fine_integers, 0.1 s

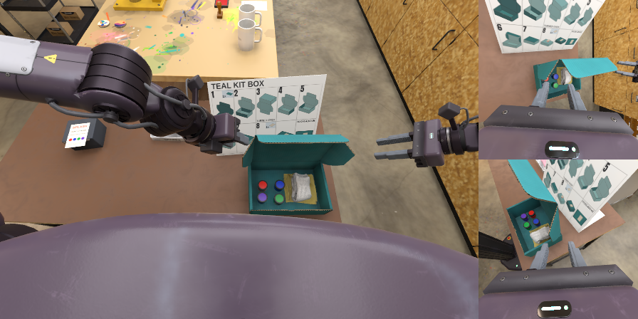R 410 -385 264, 24 61 -75, 93 -37 -1, 39. L 375 21 328, 27 -51 -82, -13 -86 49, 37. Base. Camera 117 1 741, 45 2 -89, 5 -100 0
41028,-38541,26414,-21673,-14667,-8108,3917,37464,2080,32755,25760,-759,4104,3651,0,0,0

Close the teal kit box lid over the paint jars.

41269,-38926,26443,-21329,-15024,-7963,4216,37508,2902,32787,25432,1006,2984,3951,4,-8,-2
